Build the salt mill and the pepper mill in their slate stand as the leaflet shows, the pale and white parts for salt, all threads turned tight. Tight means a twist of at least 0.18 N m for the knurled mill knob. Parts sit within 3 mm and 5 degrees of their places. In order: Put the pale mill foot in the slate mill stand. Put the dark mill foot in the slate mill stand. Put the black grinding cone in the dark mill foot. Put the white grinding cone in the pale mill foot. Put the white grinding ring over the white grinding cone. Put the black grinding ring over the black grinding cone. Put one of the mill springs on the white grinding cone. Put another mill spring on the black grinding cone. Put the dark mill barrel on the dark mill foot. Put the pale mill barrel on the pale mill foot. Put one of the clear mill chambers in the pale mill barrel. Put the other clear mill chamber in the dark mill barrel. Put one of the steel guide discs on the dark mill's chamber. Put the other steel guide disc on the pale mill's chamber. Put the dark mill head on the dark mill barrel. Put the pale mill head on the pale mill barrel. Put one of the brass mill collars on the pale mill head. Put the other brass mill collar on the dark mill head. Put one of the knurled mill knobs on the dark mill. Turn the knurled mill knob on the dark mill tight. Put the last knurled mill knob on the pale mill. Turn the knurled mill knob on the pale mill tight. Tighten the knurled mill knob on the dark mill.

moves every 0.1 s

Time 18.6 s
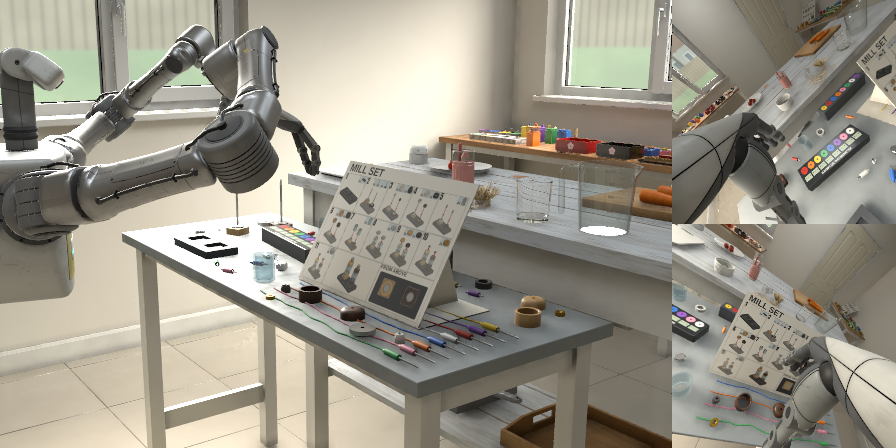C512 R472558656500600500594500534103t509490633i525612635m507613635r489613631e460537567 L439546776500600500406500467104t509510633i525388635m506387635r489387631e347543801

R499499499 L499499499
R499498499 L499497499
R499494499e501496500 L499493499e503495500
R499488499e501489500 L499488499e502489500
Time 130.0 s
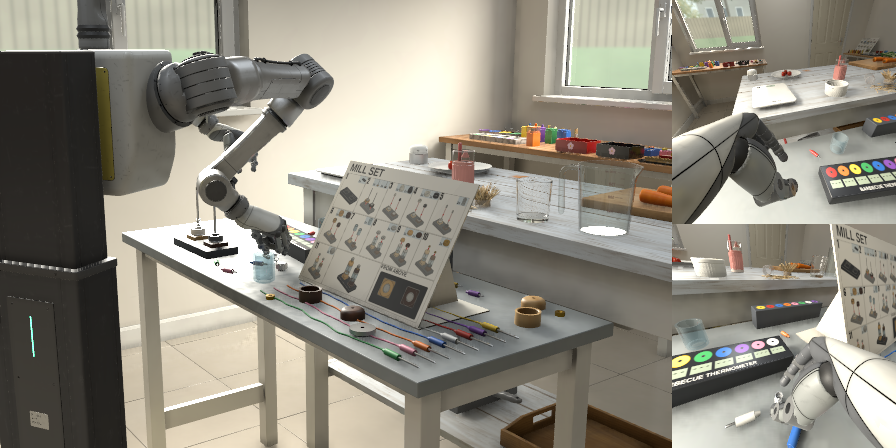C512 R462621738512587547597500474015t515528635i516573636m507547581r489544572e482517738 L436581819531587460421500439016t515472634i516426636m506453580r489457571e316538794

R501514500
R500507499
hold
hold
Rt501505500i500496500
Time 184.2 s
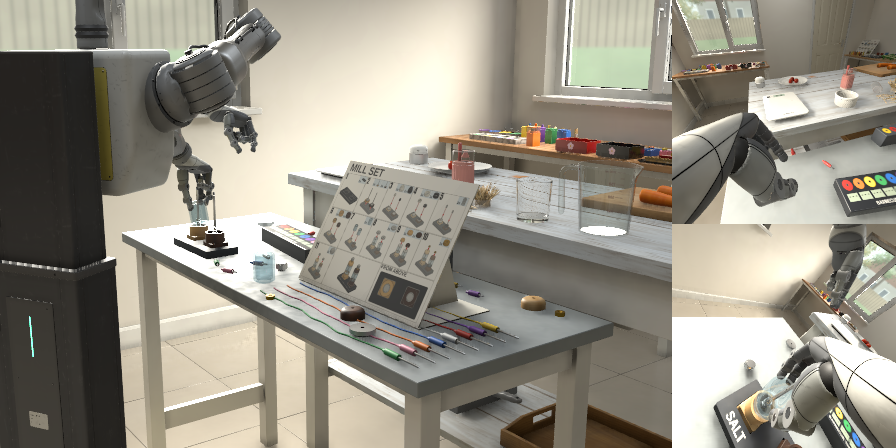C512 R406599786507600504547493588041t514521634i526579635m507579634r489547560e451491746 L435568832530587460420500440016t515472634i516426636m506453580r489457571e322530796

Rt502524495
Rt502524495
Rt502524495
R503504499500500501500t502524495
R503502499500500502500t502524495
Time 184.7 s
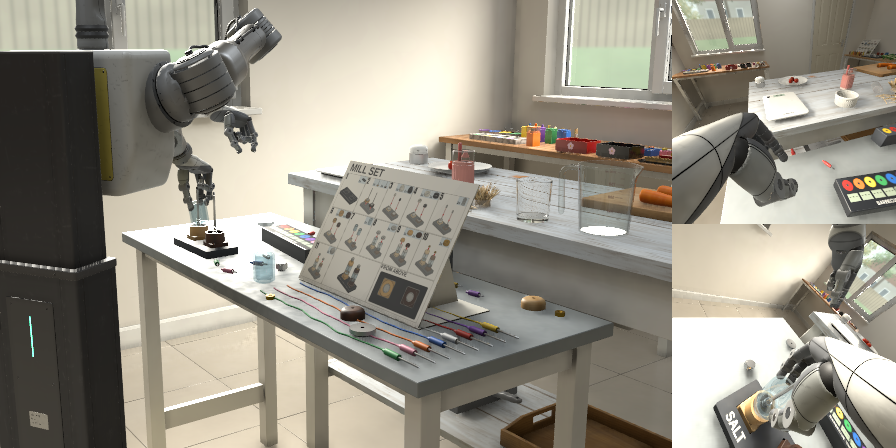C512 R406599786506600504547494588041t514521634i526579635m507579634r489547560e451491745 L435568832530587460420500440016t515472634i516426636m506453580r489457571e322530796

R503500499499500502500t502524495
R502497499499500503500t502524495
R502497499499499504500t502523495m500489498
R501497498499499505500t502522495
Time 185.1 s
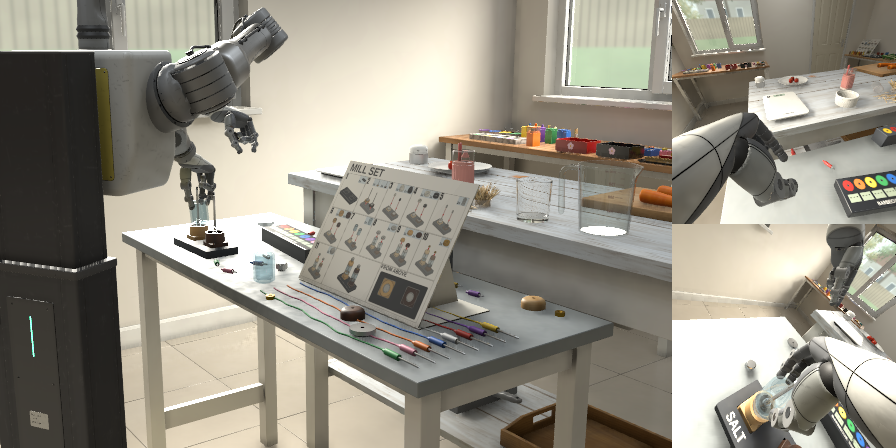C512 R407599786502600502546497589042t514521634i526579635m507580635r489547560e455490745 L435568833530587460420499440016t515472634i516426636m506453580r489457571e322530796

R501496498498500506500t502521495i498489498m500489497
R501496499498500506500t501520496i498490498m500490497
R502497499499500505500t501519496
Rt501518496i498491498m500491497
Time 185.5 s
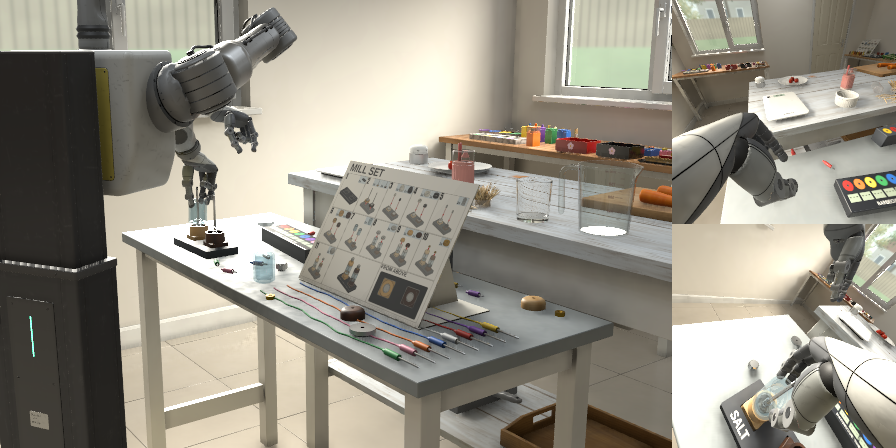C512 R407598786494600500546503589042t514521634i526579635m507580635r489547560e460490743 L435568833530587460420499440016t515472634i516426636m506453580r489457571e321530796

Rt501518496
R500499499500500501500t501518497
Rt501520496
Rt502521495i499490498m500490497
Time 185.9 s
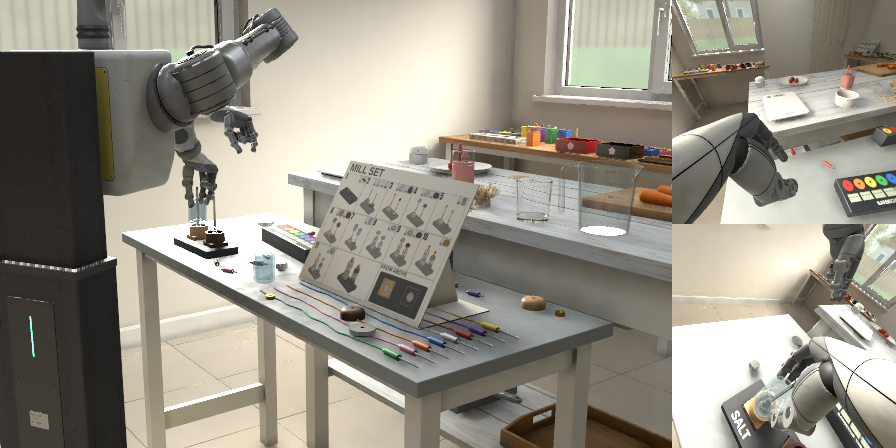C512 R407598786493600500546503589042t514521634i526579635m507579635r489547560e461490743 L435568833530587460420499440016t515472634i516426636m506453580r489457571e321530796

Rt502521495
Rt502521495
Rt502521495
Rt502521495
Rt502521495
R500499499500500499500t502521495
R500499499500500497500t502521495
R500500499501500496500t502521495
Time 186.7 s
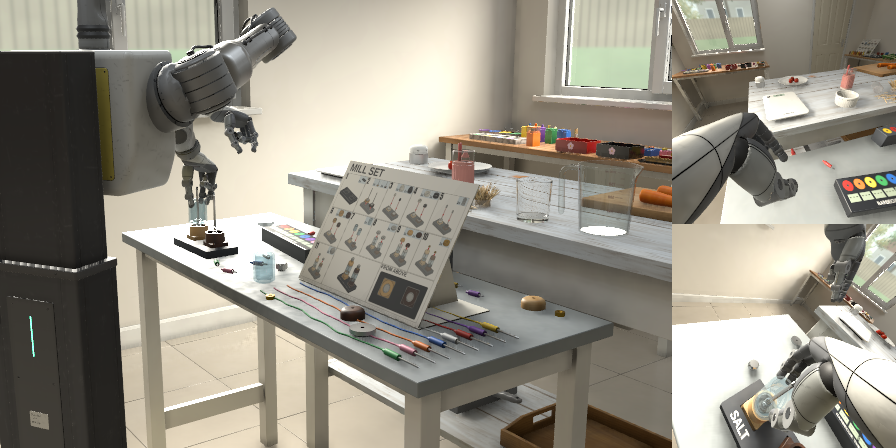C512 R407598786496600500546502589042t514521634i526579635m507579635r489547560e460490743 L435568833530587460420499440016t515472634i516426636m506453580r489457571e321530796

R500502499t502521496
R500503498500500499500t502521496
R501503498t502521496
R501503499t502521495
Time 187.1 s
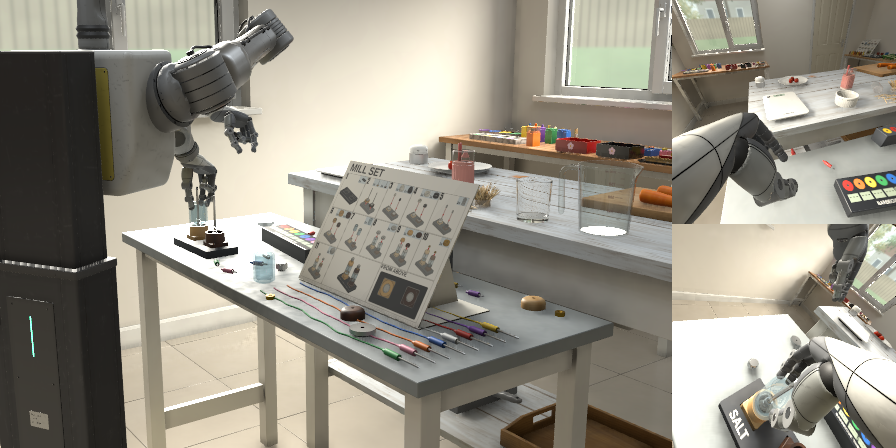C512 R407599786498600500546501589042t514521634i526579635m507579635r489547560e458491744 L435568833530587460420499440016t515472634i516426636m506453580r489457571e321530796

Rt502521496
Rt502521496
Rt502521496
Rt502521496
Rt502520496
Rt502520496
Rt502520496
Rt502520496
Rt502520496i498491499
Rt502520496
Rt501510499i499495500m500495499
Rt500499500i500500499m500499500
Ri500500499m500501500
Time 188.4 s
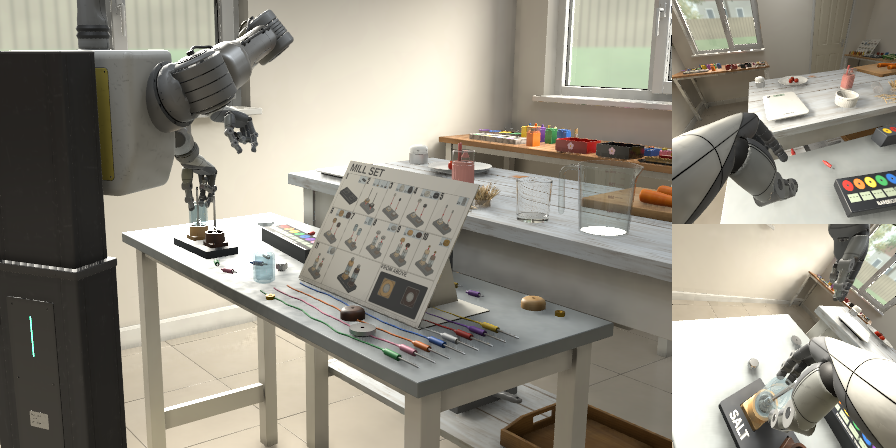C512 R407600786497600500546501589043t514520634i526579636m507580635r489547560e458491744 L435568833530587460420499440016t515472634i516426636m506453580r489457571e321530796

Ri500501500
Rt500501500i500501500m500501500
Rt500499500i500501500m500501500
Rt499496500i500505500m500505500
Rt499492500i500509500m500509500r500498505
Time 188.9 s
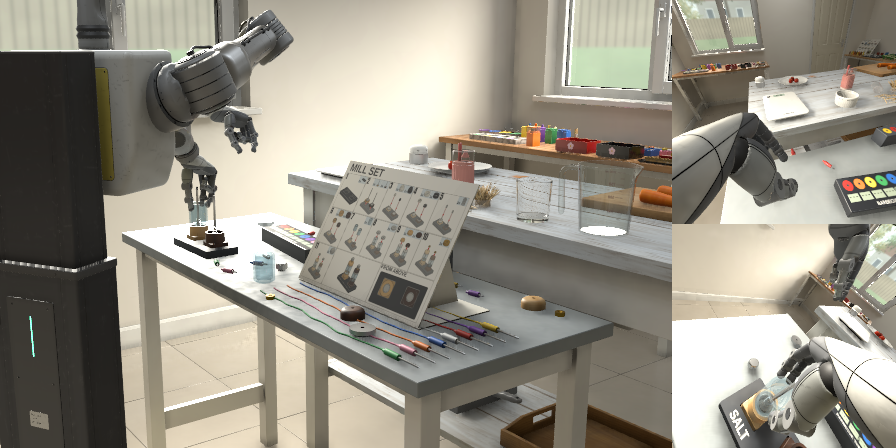C512 R407600786498600500546501589049t513517634i526582635m507583635r489547560e458492744 L435568833530587460420499440016t515472634i516426636m506453580r489457571e321530796

Rt499494500m500507500
Rr500499506
Ri499501500r500499506
Rr500499505
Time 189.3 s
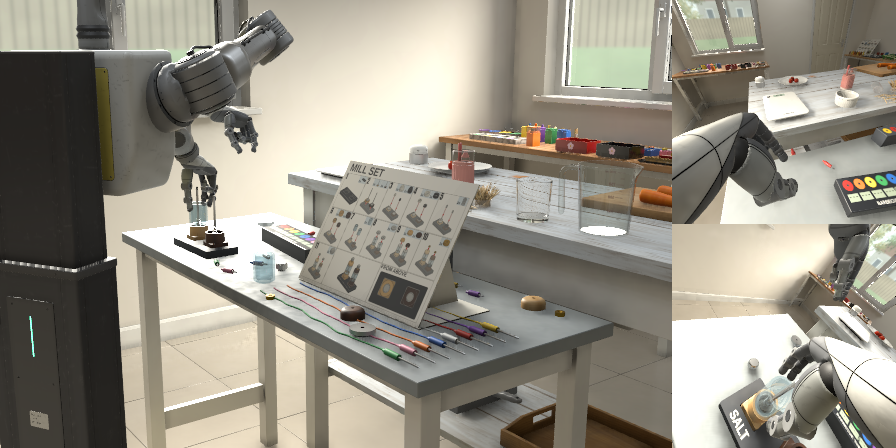C512 R407600786498600500546501589062t512511634i526590635m507590635r489545567e458492744 L435568833530587460420499440016t515472634i516426636m506453580r489457571e321530796

R503494497t500501500r500499504
R507483495r500499502e504487495
R510477493500503500500
R511477491500507499500
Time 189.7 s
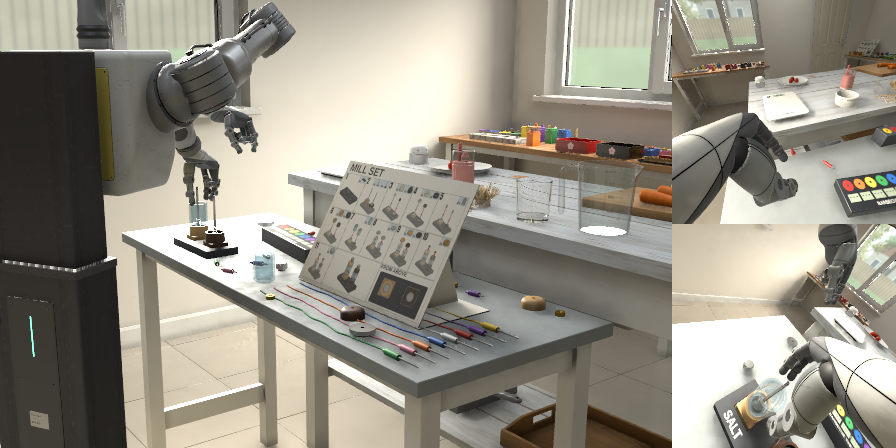C512 R409595785498600500548501588061t512512634i525590635m507590635r489543571e460486742 L435568833530587460420499440016t515472634i516426636m506453580r489457571e321530796

R511482489500512499500
R510488486500516500500
R511493482500519500500
R513495477499520499500
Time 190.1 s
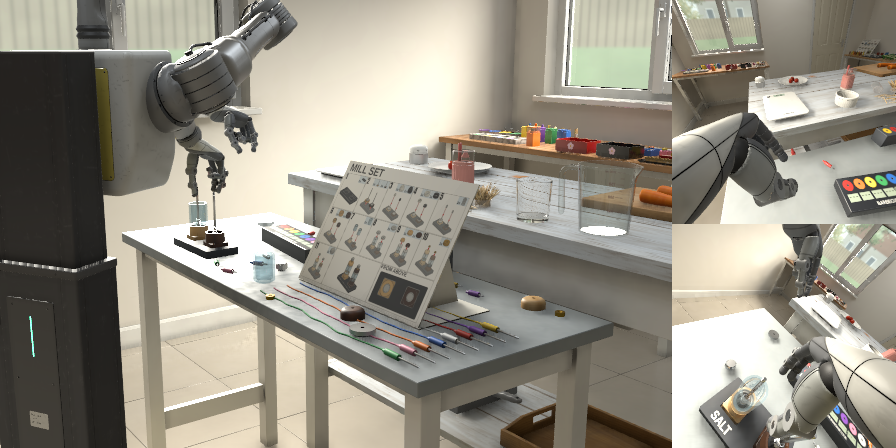C512 R414589780498600501566501575061t512512634i525590635m507590635r489543571e461482741 L435568833530587460420499440016t515472634i516426636m506453580r489457571e321530796

R515497473499519499500
R516498471499519499500
R517499469499520499500
R518500468499520499500
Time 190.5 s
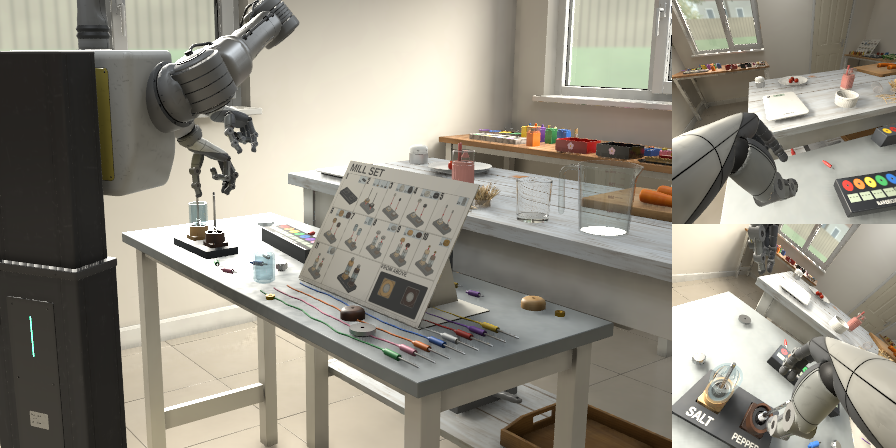C512 R420588768499600501584500554061t512512634i525590635m507590635r489543571e462482740 L435568833530587460420499440016t515472634i516426636m506453580r489457571e321530796

R519501466499519499500
R520501465499519500500
R521502465499520500500e512505497
R522503464499520499500e513505497
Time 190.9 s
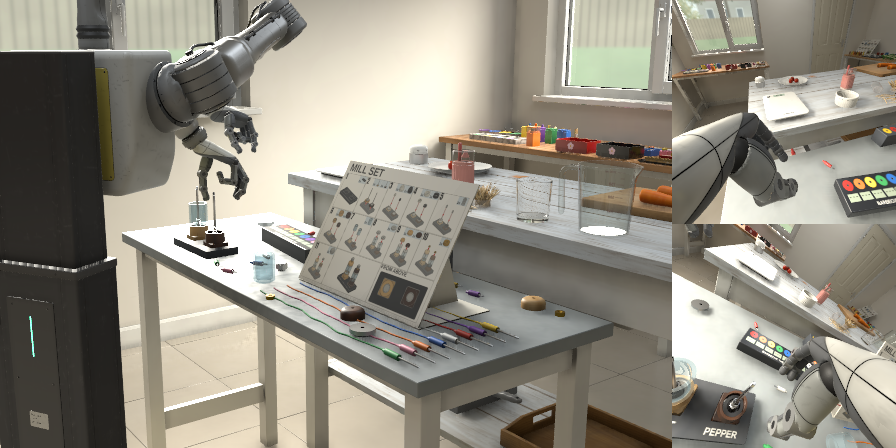C512 R428588754499600501596501528061t512512634i525590635m507590635r489543571e467483739 L435568833530587460420499440016t515472634i516426636m506453580r489457571e321530796

R522504463498519499500e517507496
R523505462498519500500e521509494
R524507460499520500500e522510493
R524508457499520500500
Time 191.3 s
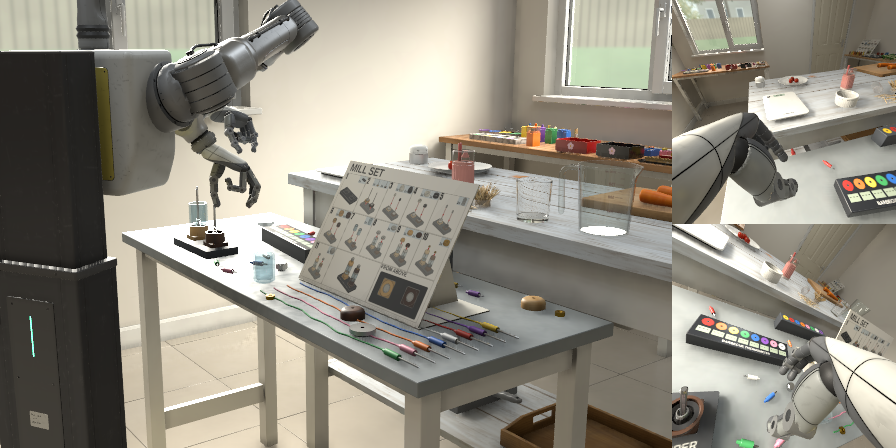C512 R436590741499600500600501504061t512512634i525590635m507590635r489543571e474486737 L435568833530587460420499440016t515472634i516426636m506453580r489457571e321530796

R523509454499520500500
R522510451498519500500
R522512450498519500500
R521513450499520500500
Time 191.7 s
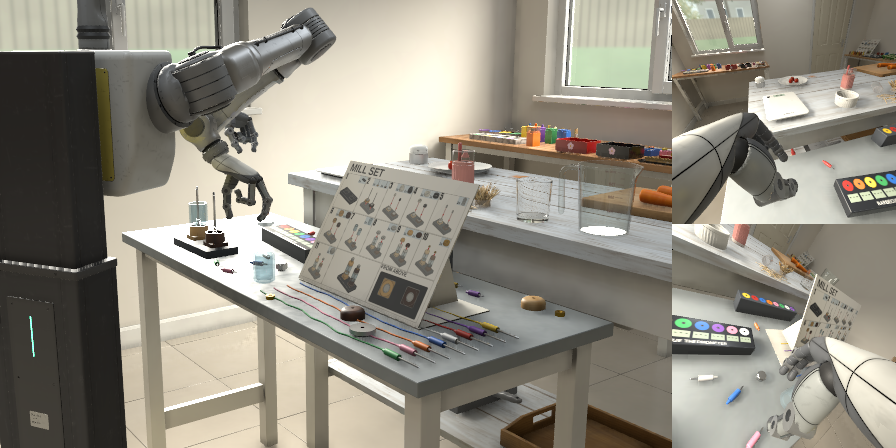C512 R447595719499600499596501472061t512512634i525590635m507590635r489543571e485492733 L435568833530587460420499440016t515472634i516426636m506453580r489457571e321530796

R520513450499520500500
R518514453499520500500e527520485
R515514460498519500500e524518485
R510513471498517500500
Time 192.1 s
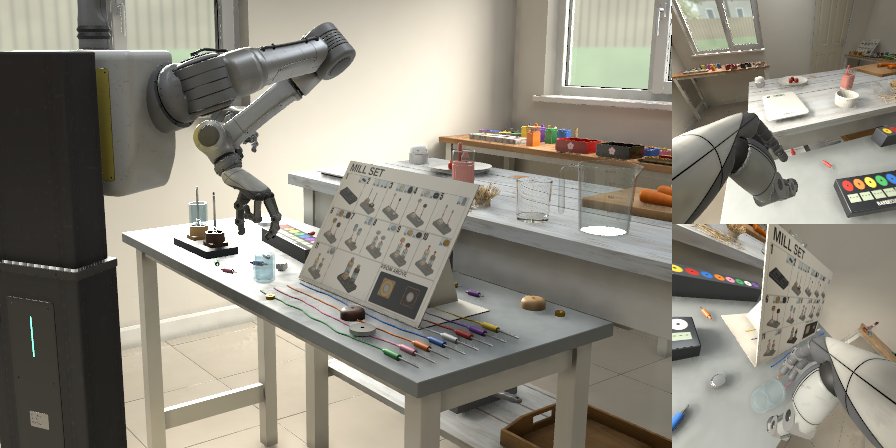C512 R455600701499600499584501446061t512512634i525590635m507590635r489543571e495500727 L435568833530587460420499440016t515472634i516426636m506453580r489457571e321530796

R506509482499512500500
R502506491500507500500
R501502496500503500500
hold
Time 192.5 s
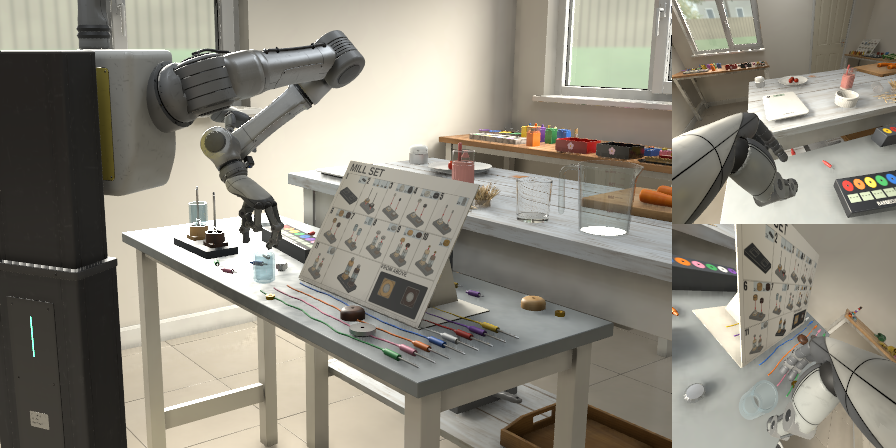C512 R456603696498600499577500436061t512512634i525590635m507590635r489543571e500504724 L435568833530587460420499440016t515472634i516426636m506453580r489457571e321530796

hold
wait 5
R499500499
hold
R499500499
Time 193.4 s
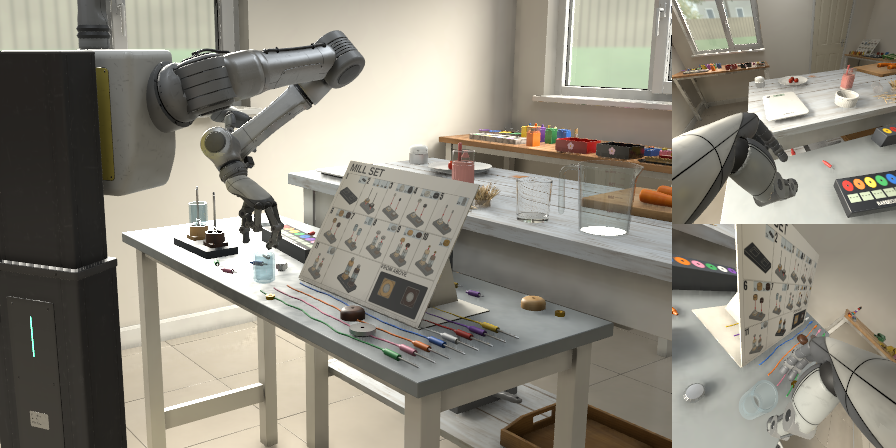C512 R456603696498600498577500436061t512512634i525590635m507590635r489543571e500504724 L435568833530587460420499440016t515472634i516426636m506453580r489457571e321530796

hold
hold
R503505502
R505512506
R505517506
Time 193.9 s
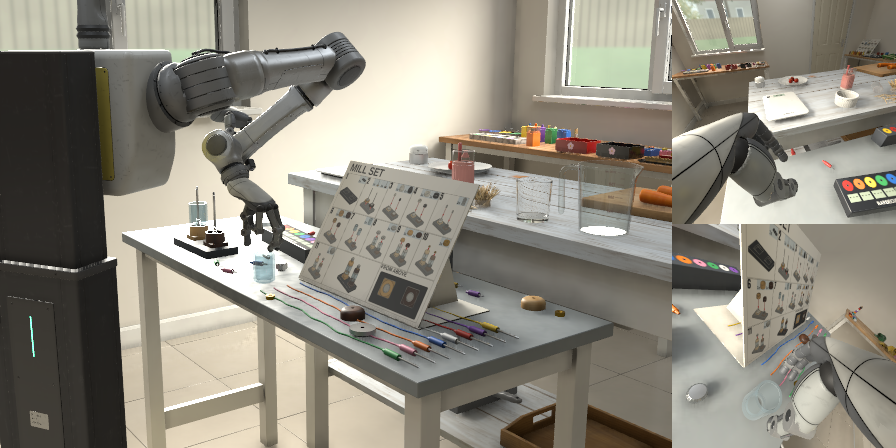C512 R457605697498600498577500436061t512512634i525590635m507590635r489543571e500505724 L435568833530587460420499440016t515472634i516426636m506453580r489457571e321530796

R503519503
R501517500
R500513499
R500507499
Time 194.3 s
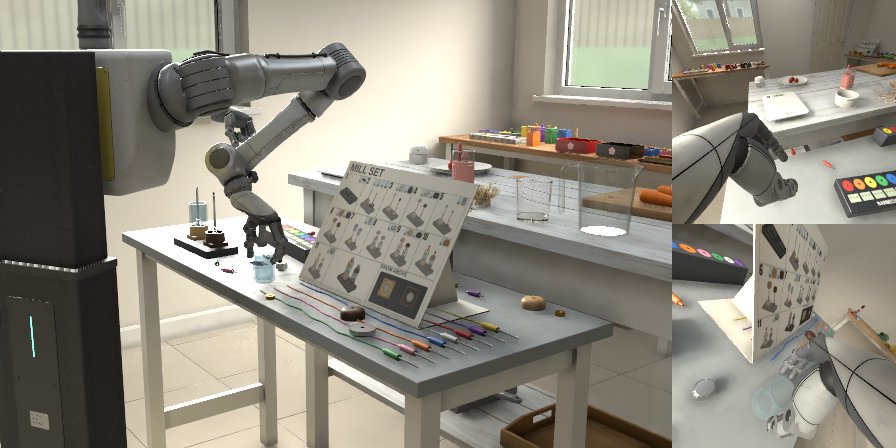C512 R458613698498600498577500436061t512512634i525590635m507590635r489543571e500511724 L435568833530587460420499440016t515472634i516426636m506453580r489457571e321530796

hold
hold
Rt500501500i500498500m500499500
Rt501505500i500494500m500495500
Rt501508500i500491500m500492500
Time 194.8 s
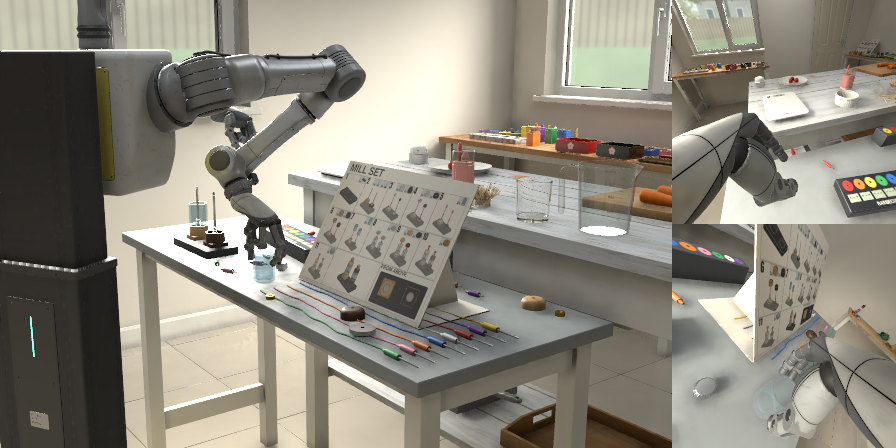C512 R458614698498600498577500436054t513515634i525586635m507586635r489543571e500512724 L435568833530587460420499440016t515472634i516426636m506453580r489457571e321530796

Rt502510500i500494500m500490500
Rt501504500i500496500m500495500
Rt500499500i500500501m500501500
Rt500508499i500496500m500497499r500500499
Rt501517497i499492499m500493498r500500497
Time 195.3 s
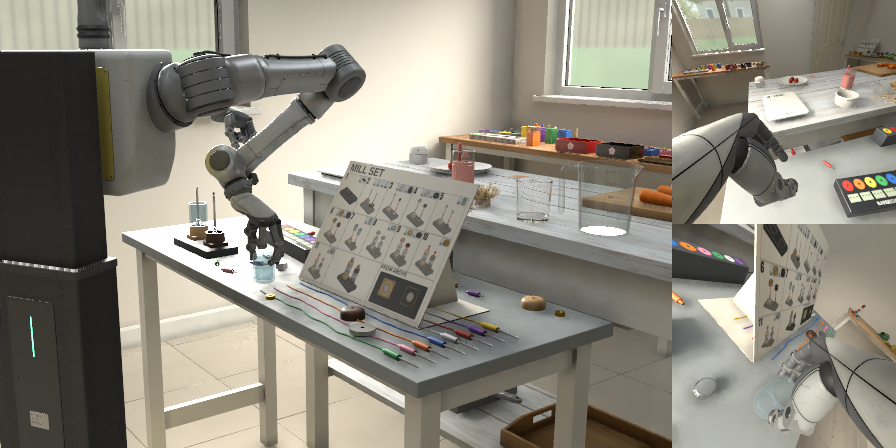C512 R458614698498600498577500436044t514521634i526581636m507581635r489543571e500512724 L435568833530587460420499440016t515472634i516426636m506453580r489457571e321530796

Rt502522495i499489498m500489497r500500497
Rt501521495r500500497
Rt501522495i499487497m499487497r500500497
Rt501522495r500500497
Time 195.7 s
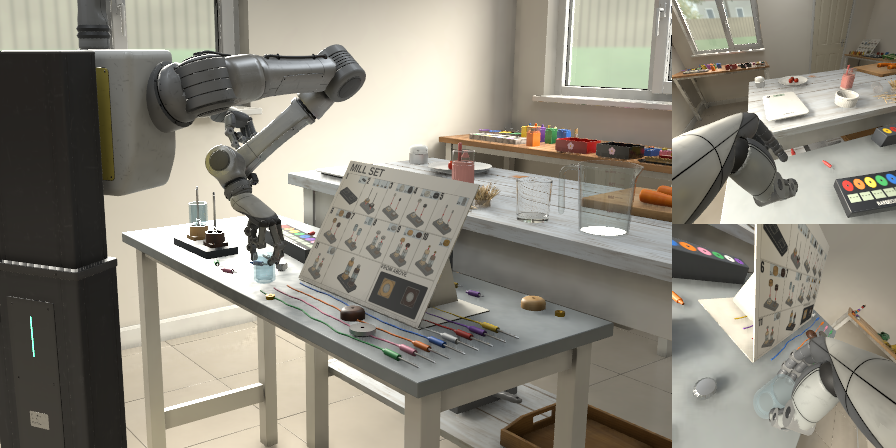C512 R458614698498600498577500436042t514522634i526580635m506580635r489543567e500512724 L435568833530587460420499440016t515472634i516426636m506453580r489457571e321530796

Rt501522495r500500497
R499498499t501522495r500501497
R499489499t501521495i499489498m500489497r500501497
R499479501t501520495r500501497
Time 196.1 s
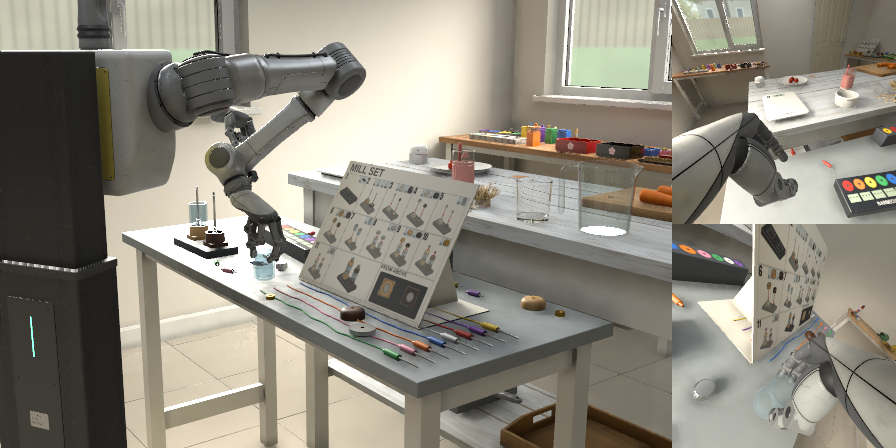C512 R458611698498600498577500436042t514522634i526580635m506580635r489544563e500511724 L435568833530587460420499440016t515472634i516426636m506453580r489457571e321530796

R493473509500496500500t501519496i499490498m500490497r500501498
R485472519500492500500t501519496
R478472529500490500500t501519496r500502499e477473515
R475473535500490500500t501519496
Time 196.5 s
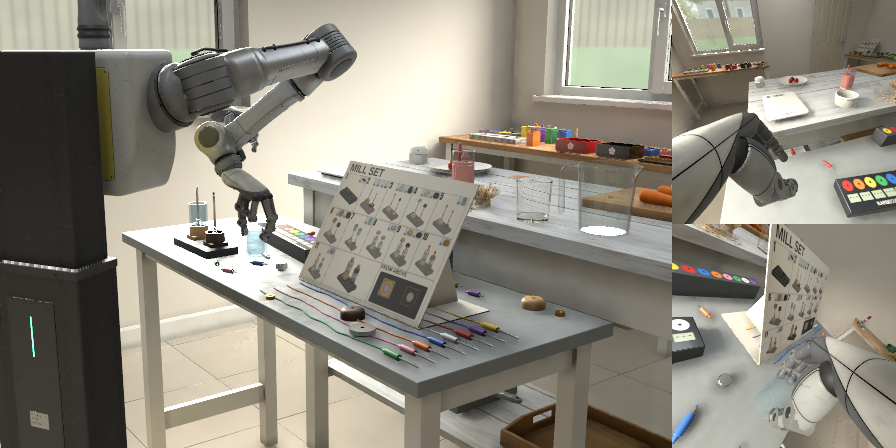C512 R452599708498600498583500445042t514521634i526580635m506580635r489546561e495500727 L435568833530587460420499440016t515472634i516426636m506453580r489457571e321530796

R476473538500489500500t501519496
R479473540500489500500t501519496
R481473540500489500500t501519496
R480473539501490500500t501519496
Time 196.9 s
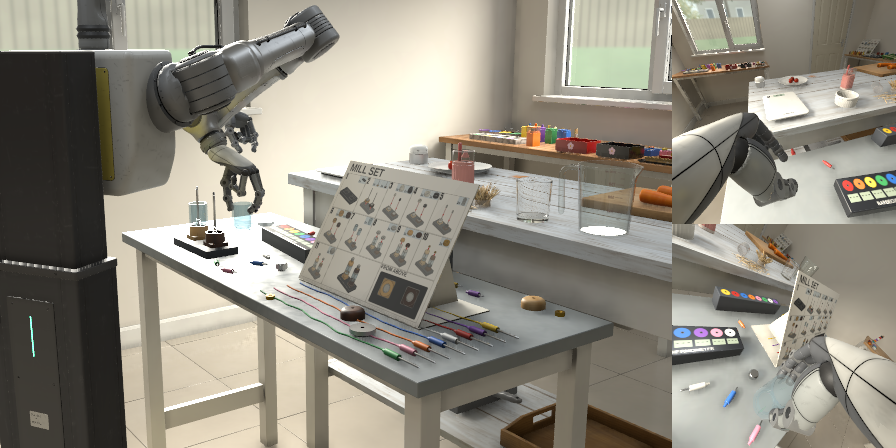C512 R443588725499600497591499459042t514521634i526580635m506580635r489547560e485490732 L435568833530587460420499440016t515472634i516426636m506453580r489457571e321530796

R478473538501491501500t500519496
R476473538501491501500t500519496
R475474537501492500500t500519496e476483506
R474475537501492500500t500519496e474485507
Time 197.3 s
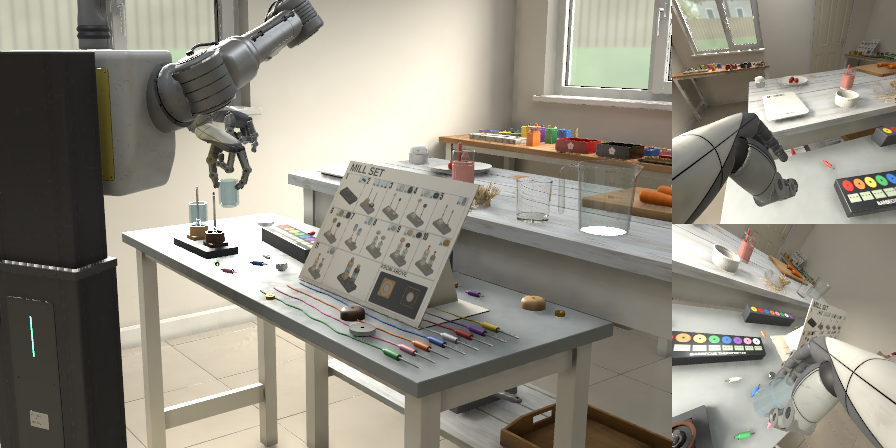C512 R434578740499600497595500469042t514521634i526580635m506580635r489547560e476482734 L435568833530587460420499440016t515472634i516426636m506453580r489457571e321530796

R472476536501492500500t500519496e475488507
R473478535501491500500t500519496e475491507
R477485528501491500500t500519496e479495506
R484492520501492500500t500519496e485498505
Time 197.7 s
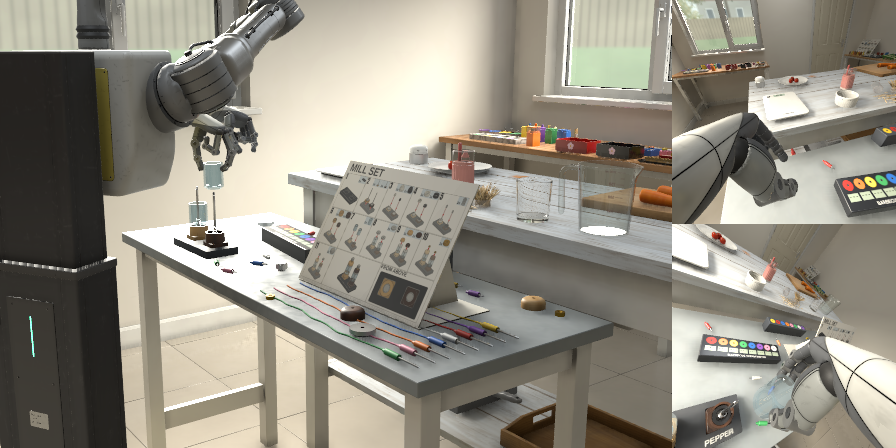C512 R423570755500600497598500481042t514521634i526580635m506580635r489547560e465477737 L435568833530587460420499440016t515472634i516426636m506453580r489457571e321530796

R491497511501494501500t500519496i498490498
R497498504t500519496m501490497
R500499500501499500500t500519496
Rt500520496
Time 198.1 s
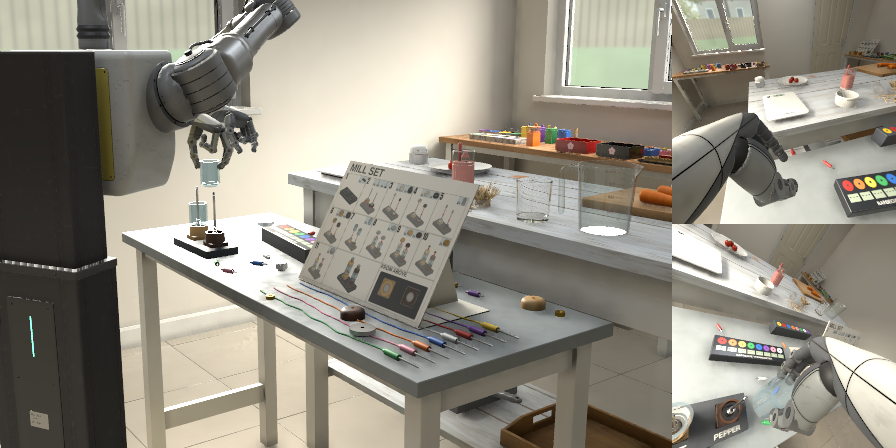C512 R420569758499600497599500487042t514521634i525580635m507580635r489547560e463477738 L435568833530587460420499440016t515472634i516426636m506453580r489457571e321530796

Rt500520495
Rt500520495
Rt500520495
Rt500521495i499489498m499489497
Rt500522495
R500499499t500523495
R500500500t500523495
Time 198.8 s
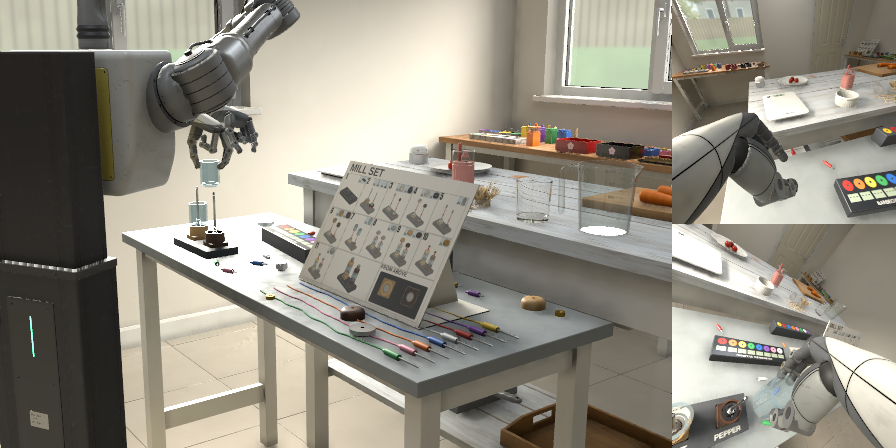C512 R420569758500600498599500487042t514521634i526579635m507580635r489547560e462477738 L435568833530587460420499440016t515472634i516426636m506453580r489457571e321530796

R501501508t500522495
R503503515t500522495
R503506516t500522495
R502509512t500522495
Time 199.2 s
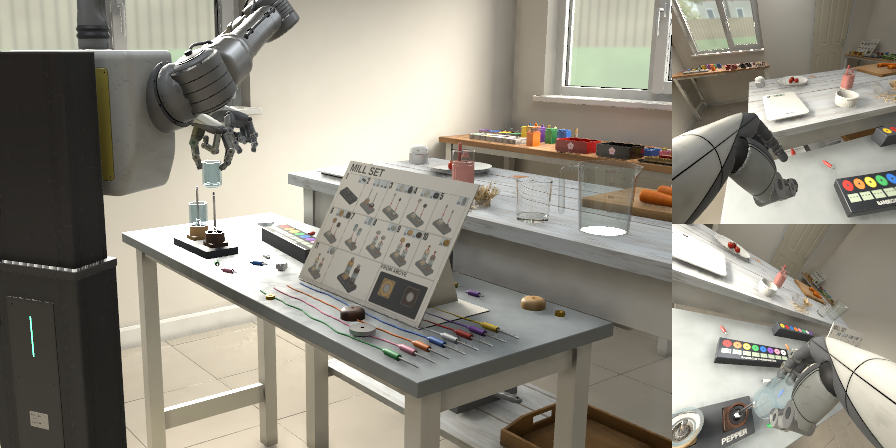C512 R421570763500600497599500487042t514521634i526580635m507580635r489547560e462479739 L435568833530587460420499440016t515472634i516426636m506453580r489457571e321530796

R501510506t500522495
R501510501t500522495
R501511498t500522495
R500515498t500521495
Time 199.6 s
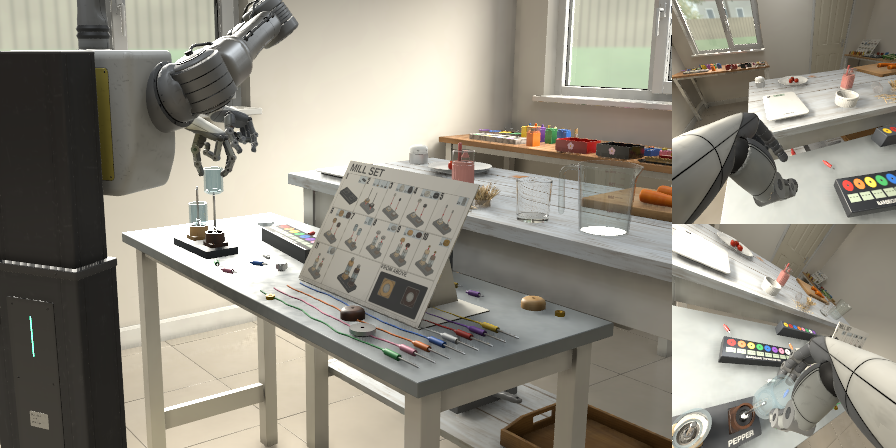C512 R421575766500600497599500487042t514521634i526579635m507580635r489547560e461482740 L435568833530587460420499440016t515472634i516426636m506453580r489457571e321530796

R500523498t500521495
R501532499t500522495
R501536499t500522495
R500536498t500522495
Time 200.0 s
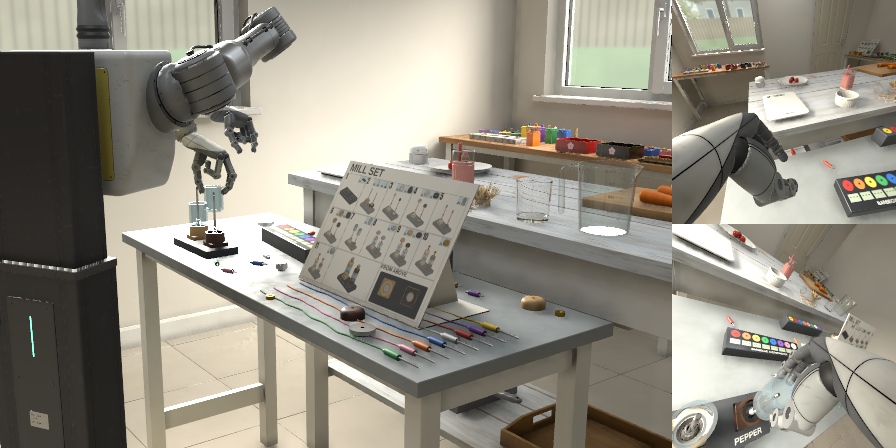C512 R421588766500600497599500487042t514521634i526579635m506580635r489547560e460491744 L435568833530587460420499440016t515472634i516426636m506453580r489457571e321530796

R500531498t500521495
R500526498t500521496
R501519498t500521496
R501512499t500521496
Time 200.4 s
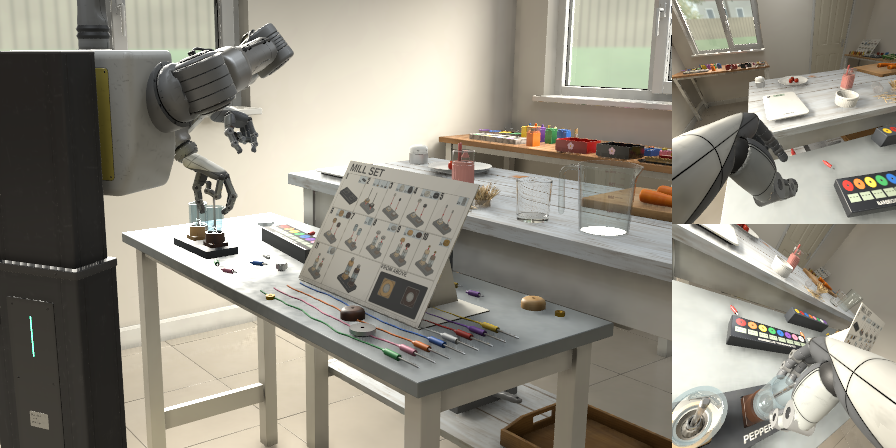C512 R421600765500600497599500487042t514521634i526579635m506580635r489547560e458500746 L435568833530587460420499440016t515472634i516426636m506453580r489457571e321530796

R501505499t500521495i498490498
R500501498t500520496m501490497
Rt499519496i498491499
Rt499519496
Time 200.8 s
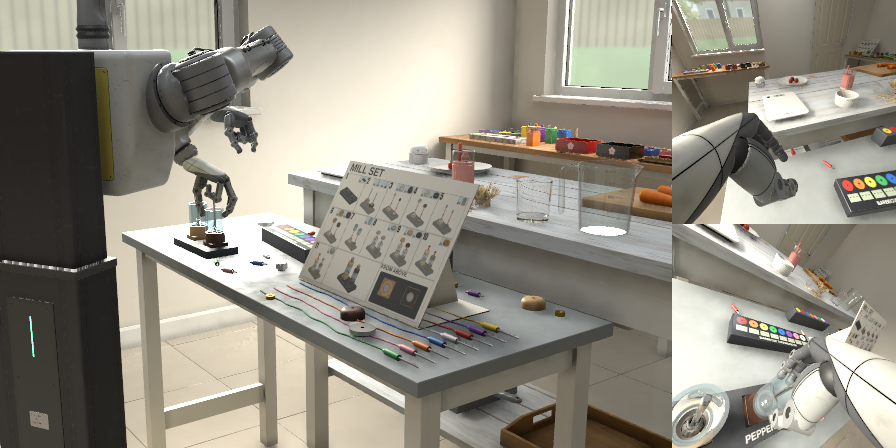C512 R421601765500600498599500487042t514521634i526579635m507579635r489547560e458501746 L435568833530587460420500440016t515472634i516426636m506453580r489457571e321530796

Rt499519496
Rt499519496m500491497
Rt499514497i499493499m500493498
Rt500505500i500498500m500498500
Rt500499500i500501500m500500501
Rm500501500
Ri500501500
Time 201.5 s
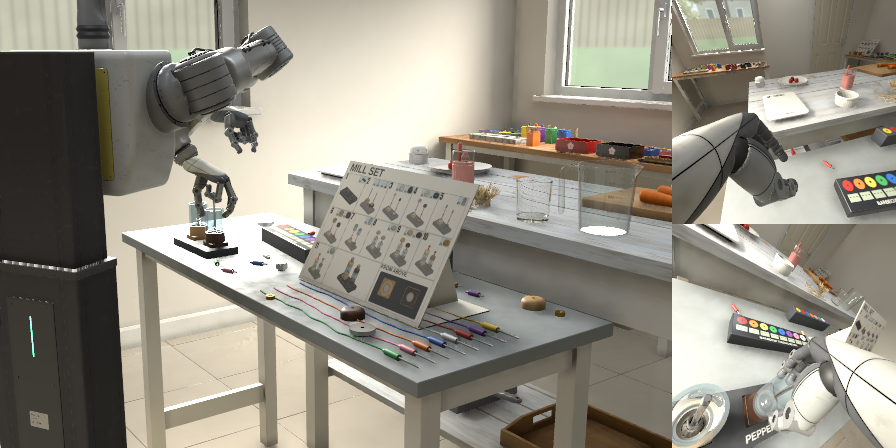C512 R421601765500600498599500487045t513519634i526581636m507581636r489547560e458501746 L435568833530587460420499440016t515472634i516426636m506453580r489457571e321530796

Rt500499500i500501500m500501500
Rt500498500i500503500m500503500
Rt499494500i500507500m500507500r500499503
Rt499493500i500508500m500508500r500499506
Rt499495500m500505500r500499506
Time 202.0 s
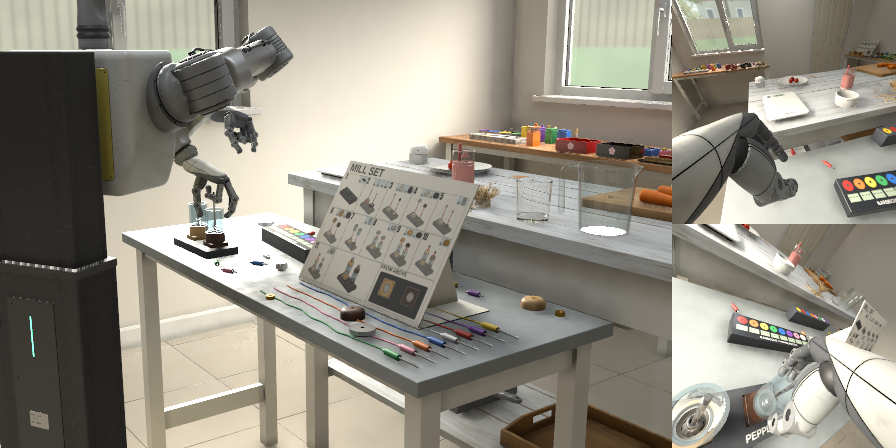C512 R421601765500600498599500487058t512514634i526587636m507588635r489546564e458501746 L435568833530587460420499440016t515472634i516426636m506453580r489457571e321530796

Rt500498500r500499505
Rr500498504
R501498498r500498504 L500499499
R500489494 L500496505500499500500
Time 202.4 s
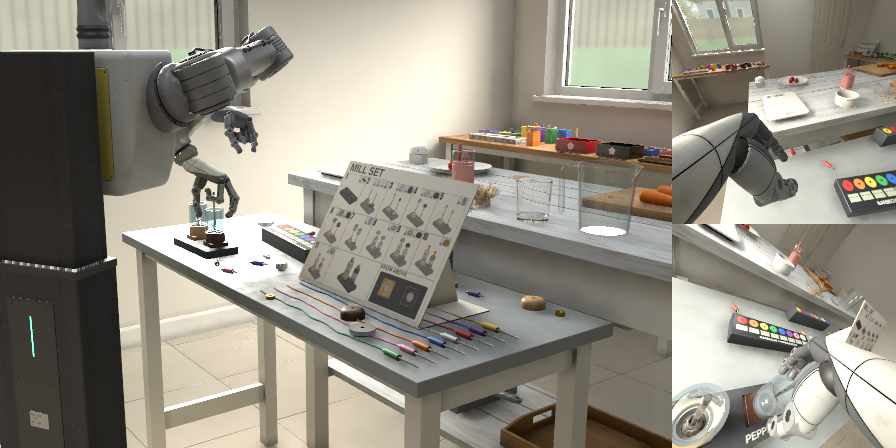C512 R421601765500600498599500487062t512512634i526590636m507590635r489544570e458501746 L435568833530587460420499440016t515472634i516426636m506453580r489457571e321530796

R499479489t500501500i499500500 L500494513500497500500
R500477487500504500500i499499500 L503502521500495500500
R502481487500509500500e506488496 L505512526501494500500
R508487486500514500500 L505515523501493500500
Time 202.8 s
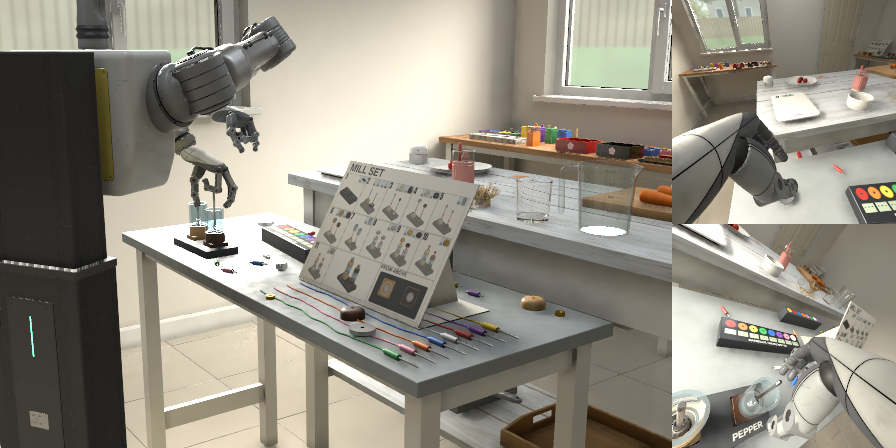C512 R421593761500600498598500481061t512512634i525589636m507590635r489543571e460495744 L436570841532586461424499435016t515472634i516426636m506453580r489457571e326531796

R514491483500517500500 L502511517501493500500
R520493477500518500500 L501505507
R525493471500519500500 L500501501
R532493466500519500500
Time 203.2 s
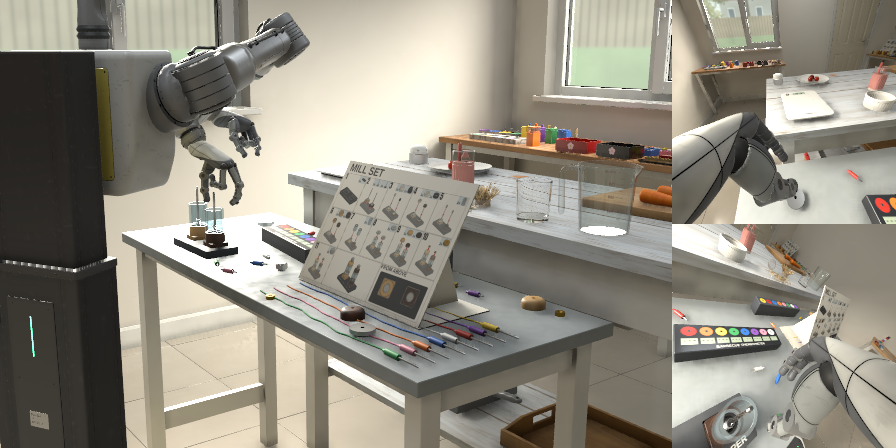C512 R427590754499600499591500459061t512512634i525589636m507590635r489543571e470493741 L437573846534587464428500431016t515472634i516426636m506453580r489457571e328532796

R536494463500518500500
R539495461499517500500
R540496460499516500500
R540497460499514500500e541494469
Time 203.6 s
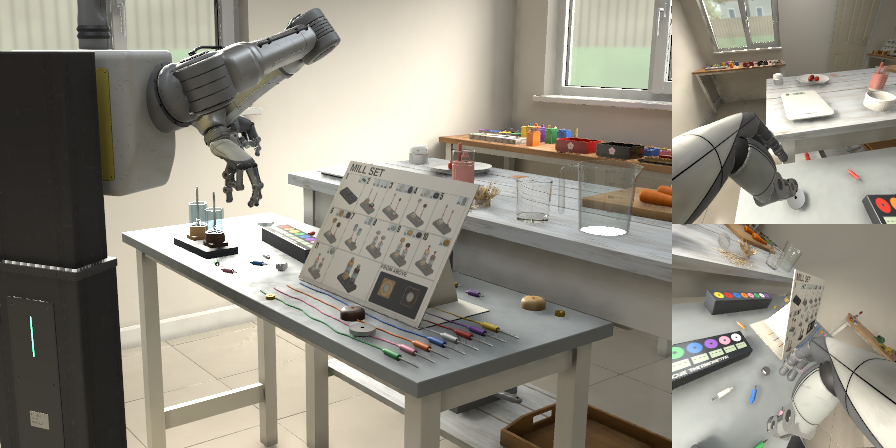C512 R444588736499600500576501435061t512512634i525589636m507590635r489543571e488491730 L437573846534587464428500431016t515472634i516426636m506453580r489457571e328532796

R539498460500513499500
R539499460500513499500
R539501460499512499500
R539503460499511500500
